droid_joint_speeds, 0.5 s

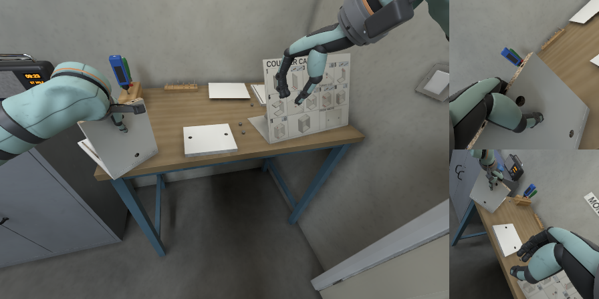R joints 93 84 -33 117 136 -111 72, 438 -217 304, 0 0 -100, 91 42 0, 18, tips 12 24 105, 18 55 105, 4 55 106. L joints 84 50 -50 100 78 -114 107, 626 149 152, 20 5 -98, -96 -20 -21, 13, tips 23 -23 104, 18 -52 105, 2 -46 104. Torso joints 195. Base. Head -14 32. Camera 178 -22 440, 71 -20 -68, -24 -97 5

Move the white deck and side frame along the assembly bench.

[0.00, 0.00, 0.00, 0.00, 0.00, 0.00, 0.00, 0.78, 0.000, 0.000, 0.000, 0.000, 0.000, 0.000, 0.000, 0.000, 0.000, 0.00, 0.00, 0.00, 0.00, 0.00, 0.00, 0.00, 0.52, -0.018, 0.015, 0.000, 0.000, -0.024, -0.001, 0.001, -0.027, 0.002, 0.000, 0.000, 0.000, 0.000, 0.00, 0.00]
